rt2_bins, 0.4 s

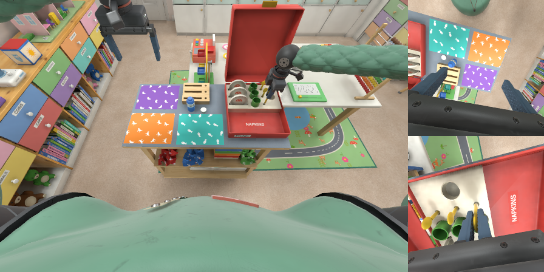R 700 -332 867, 0 0 -100, -100 0 0, 8. L 578 202 1163, 0 0 -100, 0 100 0, 110. Base. Head 0 60. Camera 129 -1 1460, 49 0 -87, 0 -100 0

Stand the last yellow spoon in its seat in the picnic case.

0 128 129 128 128 128 128 238 128 128 128 128 128 128 0 128 128 128 128 128
